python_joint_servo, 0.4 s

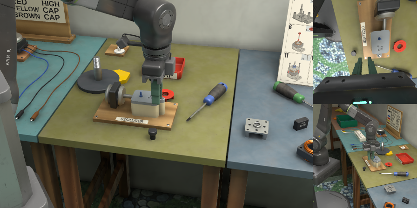R joints 76 28 90 0 62 57, 106 -455 100, 0 0 -100, 74 -68 0, 16. Torso joints 355. Base. Camera -702 -4 700, 73 -40 -56, -49 -87 -1
arm.servo_j([1.326, 0.489, 1.577, 0.001, 1.074, 0.986])
arm.gripper.move(0.016)
torso.move(0.355)
base.move(0.000, 0.000, 0.000)

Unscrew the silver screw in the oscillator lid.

arm.servo_j([1.273, 0.576, 1.461, 0.000, 1.107, 1.112])
